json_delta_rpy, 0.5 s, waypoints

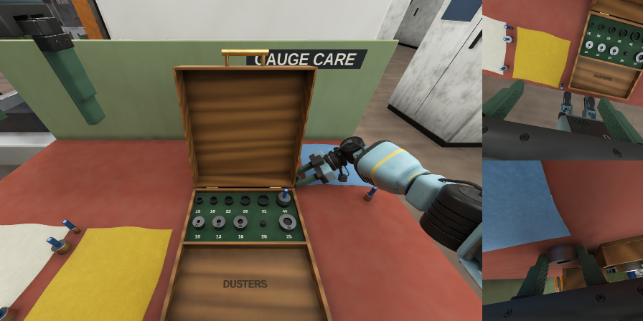R 638 -213 19, 0 76 -65, -100 1 0, 43. L 365 231 424, 0 0 -100, 0 -100 0, 110. Base. Head 0 41. Camera 176 0 516, 75 0 -66, 0 -100 0

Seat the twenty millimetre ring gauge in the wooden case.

{"right": {"position": {"x": -14.9, "y": -20.0, "z": 25.0}, "rotation": {"roll": -0.8, "pitch": -0.1, "yaw": 0.3}, "grip": 0.30}, "left": {"position": {"x": 0.5, "y": 0.0, "z": 0.5}}, "base": {"forward": -0.7, "left": -0.1, "turn_left": 0.0}}
